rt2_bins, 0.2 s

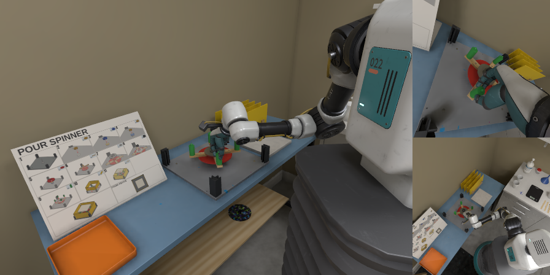R 307 -457 108, 0 1 -100, 39 -92 0, 17, tips 14 31 124, 23 62 125, 6 63 125, -10 43 56, -22 42 51. Base. Camera 314 346 573, 4 -90 -44, -100 -2 -5

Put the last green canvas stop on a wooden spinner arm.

0 128 128 125 128 128 128 251 128 128 128 128 128 128 128 128 128 128 128 128 128 128 128 128 128 128
